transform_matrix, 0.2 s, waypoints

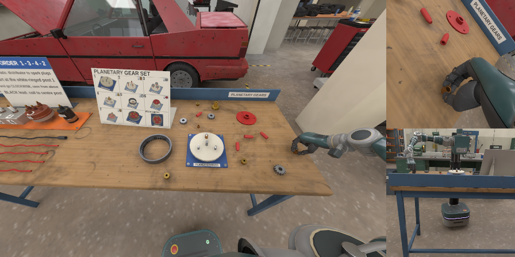R 375 -564 860, 1 0 -100, 96 26 1, 6, tips 15 35 124, 25 58 126, 6 54 125, -10 40 62, -21 40 56. Base. Head -9 48. Camera 129 -19 1391, 66 -11 -74, -16 -99 0
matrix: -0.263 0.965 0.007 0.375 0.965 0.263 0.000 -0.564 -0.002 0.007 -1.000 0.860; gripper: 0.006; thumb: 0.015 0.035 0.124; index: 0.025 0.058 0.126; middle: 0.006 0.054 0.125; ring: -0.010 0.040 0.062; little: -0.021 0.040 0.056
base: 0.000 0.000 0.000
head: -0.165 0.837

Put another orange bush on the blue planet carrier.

matrix: -0.271 0.962 0.007 0.375 0.962 0.271 0.002 -0.562 0.000 0.007 -1.000 0.879; gripper: 0.000; thumb: 0.017 0.050 0.118; index: 0.022 0.047 0.122; middle: 0.006 0.047 0.122; ring: -0.010 0.040 0.059; little: -0.021 0.040 0.054
